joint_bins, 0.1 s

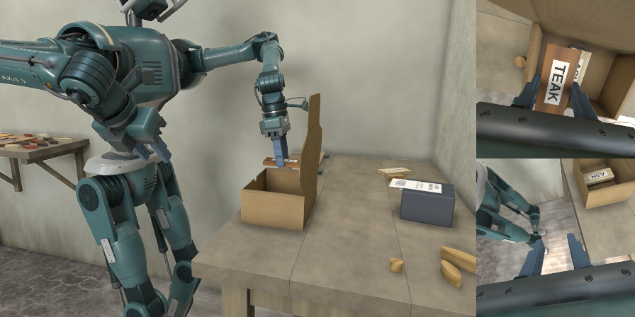R joints 74 93 -83 107 135 -76 -90, 337 -341 201, -4 71 -70, 100 6 1, 38. L joints 101 9 -116 87 -87 65 -98, 494 3 127, 17 2 -98, 9 -100 0, 48. Torso joints 467. Base. Camera 747 -858 346, -40 89 -23, 91 41 -1

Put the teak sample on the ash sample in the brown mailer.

128 128 128 128 128 128 128 88 126 121 130 118 130 130 125 88 128 128 128 128
